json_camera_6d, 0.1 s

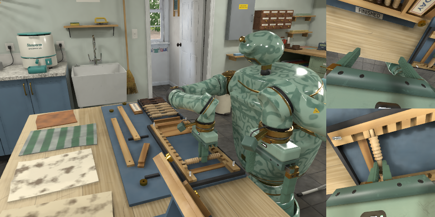R 148 184 891, 1 93 36, -33 -34 88, 11. L 250 177 581, 1 93 37, -33 -35 88, 110. Base. Camera 1420, -1 -93 -37
{"right": {"position": [0.148, 0.184, 0.891], "rotation": [-0.945, 0.126, -0.302, -0.327, -0.341, 0.881], "gripper": 0.011}, "left": {"position": [0.250, 0.177, 0.581], "rotation": [-0.945, 0.134, -0.298, -0.326, -0.346, 0.880], "gripper": 0.110}, "base": [0.000, 0.000, 0.000]}

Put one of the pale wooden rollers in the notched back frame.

{"right": {"position": [0.149, 0.190, 0.893], "rotation": [-0.945, 0.125, -0.302, -0.326, -0.341, 0.882], "gripper": 0.000}, "left": {"position": [0.250, 0.177, 0.581], "rotation": [-0.945, 0.134, -0.298, -0.326, -0.346, 0.880], "gripper": 0.110}, "base": [0.000, 0.000, 0.000]}
